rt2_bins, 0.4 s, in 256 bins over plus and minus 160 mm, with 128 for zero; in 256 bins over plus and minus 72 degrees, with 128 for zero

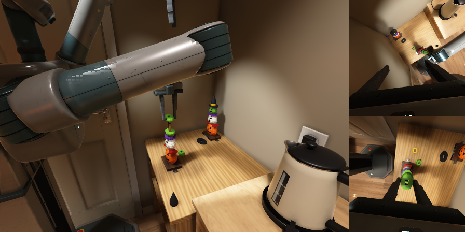R 504 10 283, 0 0 -100, 100 -8 0, 46. L 612 180 713, 6 -3 -100, -48 -88 0, 128. Base. Camera 253 -659 577, 36 85 -38, 92 -40 -3

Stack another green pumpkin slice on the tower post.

0 128 127 113 128 128 129 175 128 128 128 128 128 128 0 128 128 128
